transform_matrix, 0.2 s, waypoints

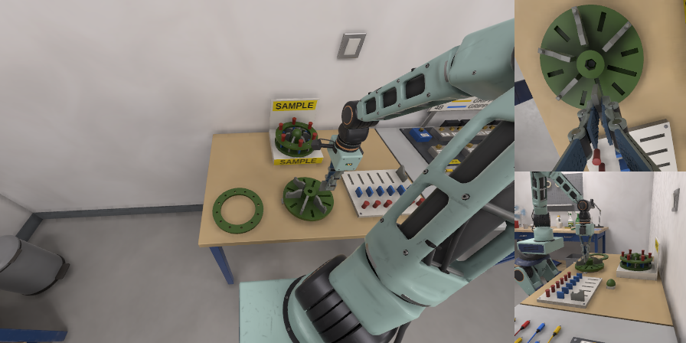R 397 -148 906, 0 -1 -100, 100 -2 0, 7. Base. Camera -3 131 1462, 65 -4 -76, -6 -100 0
matrix: 0.021 1.000 0.001 0.397 1.000 -0.021 -0.007 -0.148 -0.007 0.001 -1.000 0.906; gripper: 0.007
base: 0.000 0.000 0.000

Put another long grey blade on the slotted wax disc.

matrix: 0.018 1.000 0.003 0.399 1.000 -0.018 0.001 -0.146 0.001 0.003 -1.000 0.884; gripper: 0.000
